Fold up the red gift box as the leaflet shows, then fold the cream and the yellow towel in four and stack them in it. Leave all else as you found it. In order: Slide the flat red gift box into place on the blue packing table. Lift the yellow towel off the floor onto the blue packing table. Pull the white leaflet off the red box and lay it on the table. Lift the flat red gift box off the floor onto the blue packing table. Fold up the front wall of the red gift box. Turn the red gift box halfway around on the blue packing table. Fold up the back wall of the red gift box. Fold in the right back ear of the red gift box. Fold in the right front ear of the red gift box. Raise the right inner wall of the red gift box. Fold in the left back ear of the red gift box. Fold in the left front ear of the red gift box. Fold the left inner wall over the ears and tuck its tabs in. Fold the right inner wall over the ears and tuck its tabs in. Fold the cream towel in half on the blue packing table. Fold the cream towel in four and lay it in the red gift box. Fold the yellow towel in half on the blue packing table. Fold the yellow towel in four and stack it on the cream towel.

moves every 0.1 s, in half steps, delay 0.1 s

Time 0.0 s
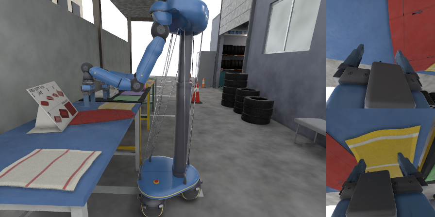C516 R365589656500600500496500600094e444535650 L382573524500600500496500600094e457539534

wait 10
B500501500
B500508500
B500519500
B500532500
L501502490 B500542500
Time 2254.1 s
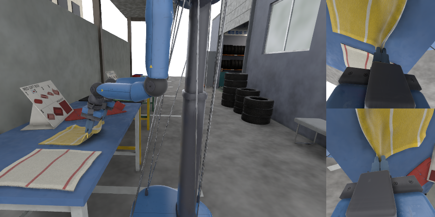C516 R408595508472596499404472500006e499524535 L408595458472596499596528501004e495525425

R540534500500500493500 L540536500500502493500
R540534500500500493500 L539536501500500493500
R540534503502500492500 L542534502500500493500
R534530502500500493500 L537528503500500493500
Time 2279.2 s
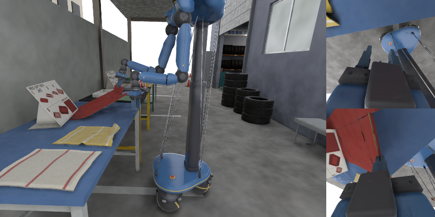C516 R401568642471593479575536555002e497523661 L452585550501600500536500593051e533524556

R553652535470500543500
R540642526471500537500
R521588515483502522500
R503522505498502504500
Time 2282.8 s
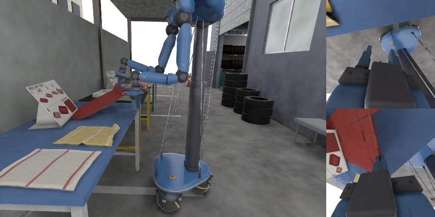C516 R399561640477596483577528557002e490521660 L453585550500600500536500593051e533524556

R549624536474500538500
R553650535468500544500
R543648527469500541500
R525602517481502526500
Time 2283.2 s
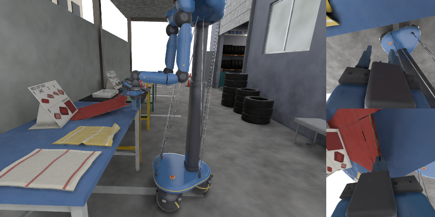C516 R408591646451579464563561548002e514525663 L454584551500600499536501593051e533524556

hold
R486454492510500486500
R475384483523500469500
R461348472529502460500
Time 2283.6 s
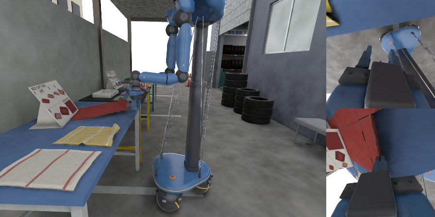C516 R406584646457585469568553551002e511524663 L453585551500600500536500593051e533524556

R449342461531502459500
R456380468523502469500
R476444484512502485500
R510532508496502509500
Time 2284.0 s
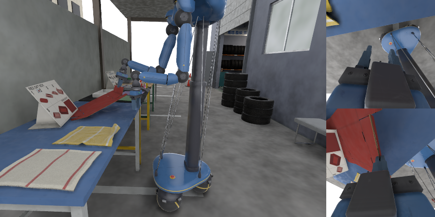C516 R398560640478596483577528557002e489520659 L453585551500600500536500593051e533524556

R541606531480500532500
R555646538470500543500
R548652531467500542500
R533624522475500532500
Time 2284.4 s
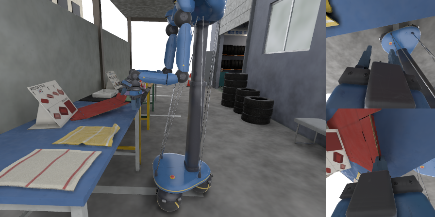C516 R407588646453582466565558549002e512524663 L453584551500600499536500593051e533524556

R515566512489502516500
R502518503
hold
hold
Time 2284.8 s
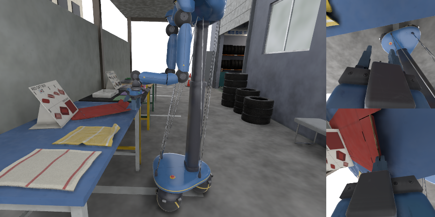C516 R409596647448576462561564546002e515525663 L453585551500600500536500593051e533524556

hold
hold
R501500502500502500500
hold
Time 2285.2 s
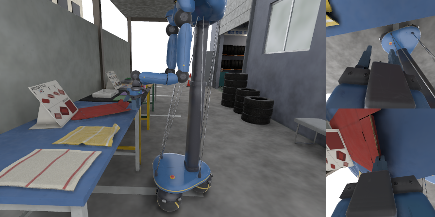C516 R409596647447576462561565545002e515525663 L453585551500600499536500593051e533524556

R496486498504500495500
R483428487513500480500
R468370475524500466500
R458346472528502461500
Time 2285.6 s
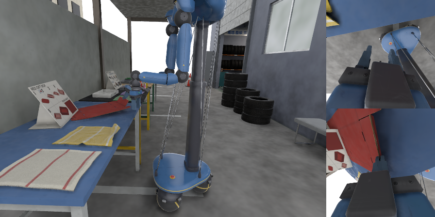C516 R406581645459586470569550551002e509524663 L453585551500600499536500593051e533524556

R448356462528502461500
R435368454529502463500
R427370449529500463500
R444396460522500472500
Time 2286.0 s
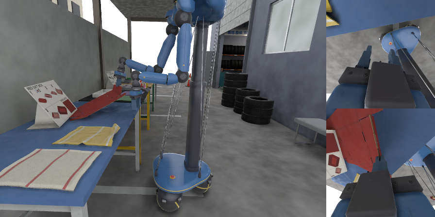C516 R393552636487599490580516558002e476515656 L453585551500600499536500593051e533524556

R475446480511502488500
R511514507497502507500
R545576533484500527500
R567614550477500538500
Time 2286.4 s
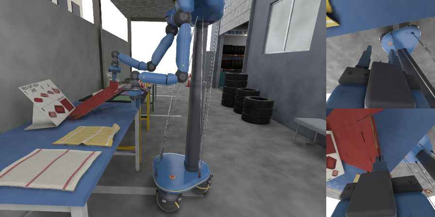C516 R393554636485598488579519558002e479516656 L453585550500600500536500593051e533524556

R569624553474500540500
R555632541472500539500
R540640526471500537500
R534646521471500537500
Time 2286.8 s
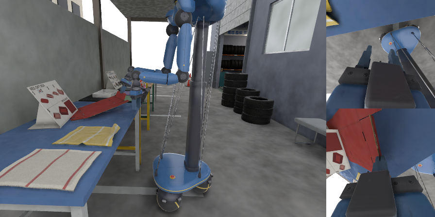C516 R406583645457585469568553551002e510524663 L453585551500600499536500593051e533524556

R526612519478500528500
R515554512491502513500
R496480498505500492500
R479408485517500475500
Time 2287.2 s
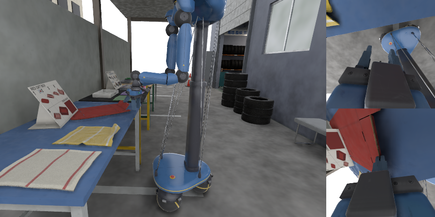C516 R408595647449577463562563546002e514525663 L453585551500600500536500593051e533524556

R470364479525502465500
R464354473529502463500
R449362464529502463500
R434370456529502463500
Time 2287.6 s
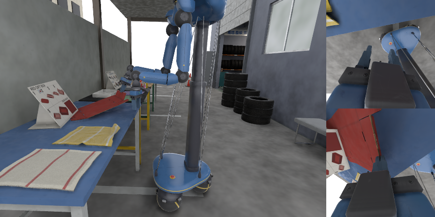C516 R401566641473594480576534556002e495522661 L453585551500600499536500593051e533524556

R428370451529502463500
R445396459522502472500
R474446478
R511514507497500507500
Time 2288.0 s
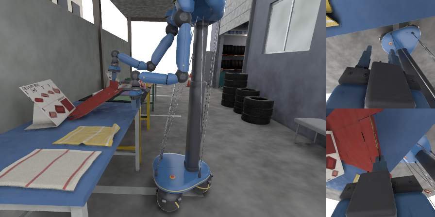C516 R389546633493600495581509558002e469511653 L453585550500600500536500593051e533524556

R545576533484500527500
R565614551476500537500
R569624553472500539500
R556632540472500539500
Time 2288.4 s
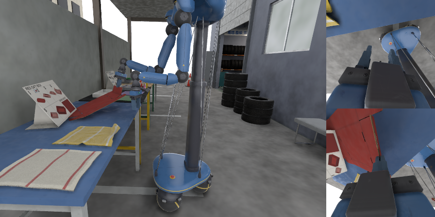C516 R401568642470593479575536555002e497523661 L453585551500600499536500593051e533524556

R540640526472500539500
R534646521471498537500
R526612519478500528500
R515554512490502514500
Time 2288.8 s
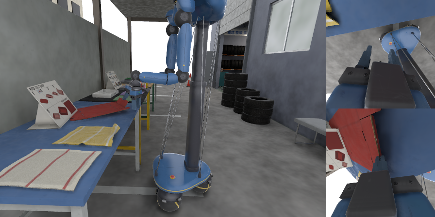C516 R409596647447576462561565545002e515525663 L453585551500600500536500593051e533524556

R494478499505500492500
R479408485517500475500
R470366479525502465500
R464354473529502463500
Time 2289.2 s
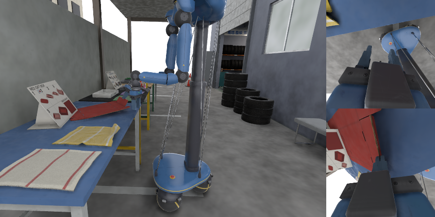C516 R406581645459586470569550551002e509524663 L453585551500600499536500593051e533524556

R449360464529502463500
R434368456528502461500
R428372451528502461500
R445398459522502472500
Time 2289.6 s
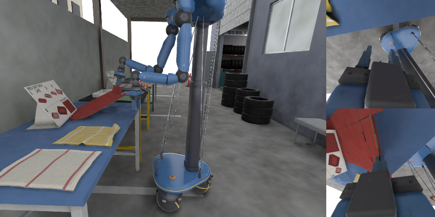C516 R393552636487599490580517558002e476515656 L453585551500600499536500593051e533524556

R475446480511500488500
R511514507498500508500
R545578533484500527500
R565614551476500537500
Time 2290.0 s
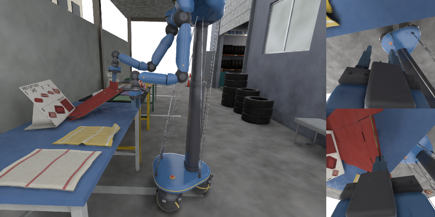C516 R394554636485598488579519558002e479517656 L453585550500600500536500593051e533525556

R569622553472500539500
R555632538472500539500
R540642526471500537500
R533644522471500537500
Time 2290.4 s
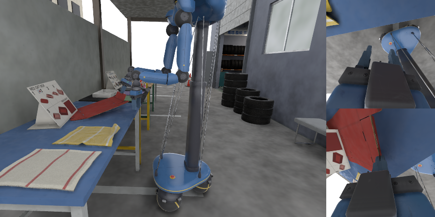C516 R406583645457585469568553551002e510524663 L453585551500600499536500593051e533524556

R526612519478502528500
R515552512490502514500
R497478499506500494500
R479408485517500475500
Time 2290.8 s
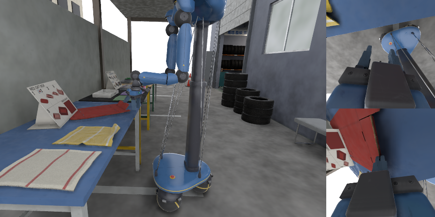C516 R409595647449577463562564546002e515525663 L453585551500600500536500593051e533524556

R469366477525502465500
R462354474529502463500
R450362466529502463500
R436370455528502461500
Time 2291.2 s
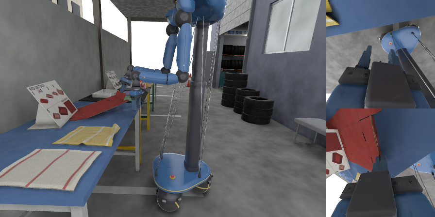C516 R401565641472594480575534556002e496522661 L453585551500600499536500593051e533524556

R430372450528502461500
R445398459522500472500
R474446481513500487500
R511514507497500507500
